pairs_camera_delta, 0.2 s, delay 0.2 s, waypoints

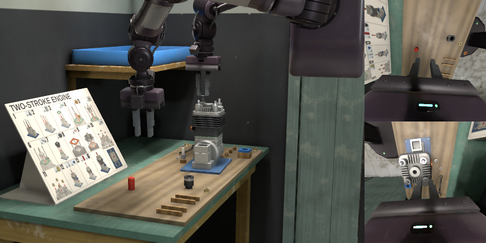R 70 -98 1827, -1 99 17, -95 -6 29, 17. L -106 29 1512, 3 96 28, 96 5 -29, 26. Base. Camera 475, 0 -98 -17

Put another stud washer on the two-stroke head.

R: position x=+0 y=+3 z=+1 rotation rx=-0.1 ry=-0.5 rz=-0.2 grip=-3 | L: position x=+0 y=+0 z=+0 rotation rx=+0.1 ry=+0.0 rz=+0.2 | base forward=+0 left=+0 turn_left=+0.0
